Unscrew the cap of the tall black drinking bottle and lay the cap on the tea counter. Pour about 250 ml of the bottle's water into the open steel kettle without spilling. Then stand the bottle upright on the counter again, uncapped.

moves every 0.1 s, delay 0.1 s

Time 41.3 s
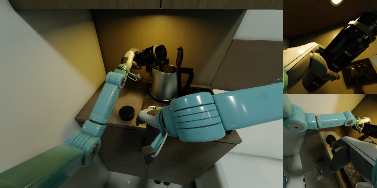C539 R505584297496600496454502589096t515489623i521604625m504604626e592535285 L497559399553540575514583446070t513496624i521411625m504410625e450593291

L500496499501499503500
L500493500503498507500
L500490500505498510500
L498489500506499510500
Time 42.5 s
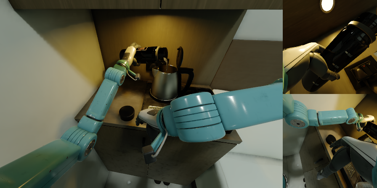C539 R505584297496600496454502589096t515489623i521604625m504604626e592535285 L497554400543540581498590456070t513496624i521411625m504410625e446591294

hold
L500497499
L501497499500500501500
hold
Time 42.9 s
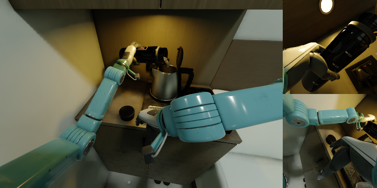C539 R505584297496600496454502589096t515489623i521604625m504604626e592535286 L497553400542540582496591458070t513496624i521411625m505410625e445590294

hold
hold
hold
hold
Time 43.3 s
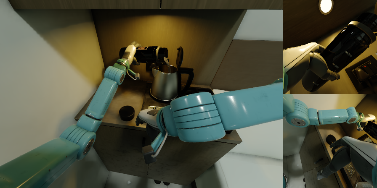C539 R505584297496600496454502589096t515489623i521604625m504604626e592535286 L497553400542540582495591458070t513496624i522411625m505410625e445590295

hold
hold
hold
hold
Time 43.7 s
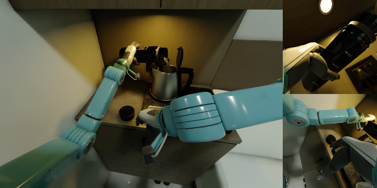C539 R505584297496600496454502589096t515489623i521604625m504604626e592535286 L497553400542540582496591458070t513496624i522411625m505410625e445590295

hold
hold
hold
hold
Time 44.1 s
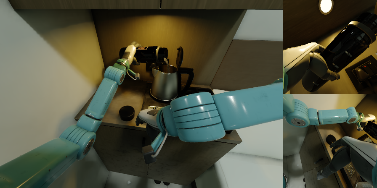C539 R505584297496600496454502589096t515489623i521604625m504604626e592535286 L497553400542540582496591458070t513496624i522411625m505410625e445590295

hold
hold
hold
hold
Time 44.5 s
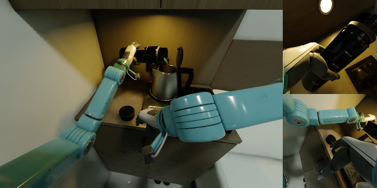C539 R505584297496600496454502589096t515489623i521604625m504604626e592535286 L497553400542540582496591458070t513496624i521411625m505410625e445590295

L499497499
L500497499501500501500
L500496499
L500497499501500501500
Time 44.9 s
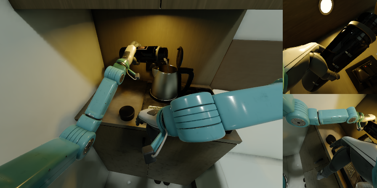C539 R505584297496600496454502589096t515489623i521604625m504604626e592535286 L497552400542540582495591459070t513496624i522411625m505410625e445590295

L500496499500500501500
L500497499500500501500
hold
hold
